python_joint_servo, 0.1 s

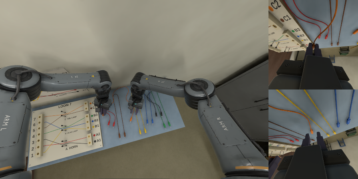R joints 69 4 -111 66 -67 19 168, 356 2 64, -48 13 -87, -27 -96 0, 26. L joints 83 23 -125 90 -71 17 138, 342 205 110, -47 14 -87, -29 -96 1, 10. Torso joints 573. Base. Head 0 69. Camera 216 0 861, 36 0 -93, 0 -100 0
right.servo_j([1.203, 0.074, -1.944, 1.145, -1.168, 0.337, 2.936])
right.gripper.move(0.026)
left.servo_j([1.455, 0.402, -2.185, 1.566, -1.246, 0.293, 2.407])
left.gripper.move(0.010)
torso.move(0.573)
base.move(0.000, 0.000, 0.000)
head.move(0.000, 1.200)

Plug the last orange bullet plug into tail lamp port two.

right.servo_j([1.180, 0.036, -1.951, 1.087, -1.155, 0.338, 2.930])
left.servo_j([1.470, 0.434, -2.189, 1.582, -1.256, 0.293, 2.385])
left.gripper.move(0.000)
head.move(0.002, 1.200)
